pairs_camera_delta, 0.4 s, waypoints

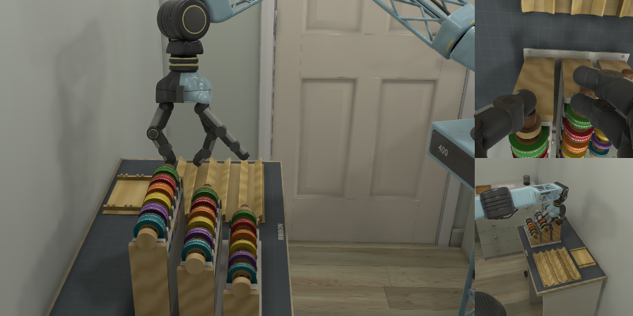R -111 -5 1213, -1 97 22, 100 2 -3, 35, tips 0 -30 176, 30 27 178, 0 28 178, -30 124 157. Base. Camera 727, 0 -90 -44

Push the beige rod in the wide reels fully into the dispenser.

position x=+20 y=-89 z=+3 rotation rx=+4.0 ry=-0.3 rz=+0.1 grip=+32 thumb thumb_x=+0 thumb_y=-17 thumb_z=+0 index index_x=+0 index_y=+17 index_z=+0 middle middle_x=+0 middle_y=+18 middle_z=+0 ring ring_x=+0 ring_y=+0 ring_z=+0 | base forward=+0 left=+0 turn_left=-0.1
